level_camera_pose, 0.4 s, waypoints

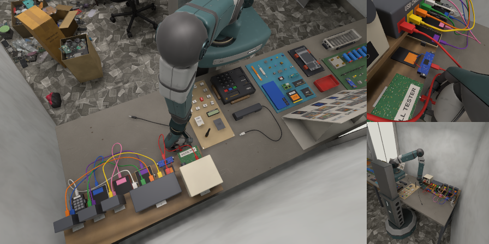R 14 856 212, 48 86 -18, -87 44 -23, 0, tips 15 36 106, 18 56 110, 6 45 63. Base. Camera 1690, 3 93 38, 100 -3 0
R504714303548586482413544477000t500500500i500500500m500500500 B500500500

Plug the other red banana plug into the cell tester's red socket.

R504714302548586482413544477000t505522485i505476481m500500501
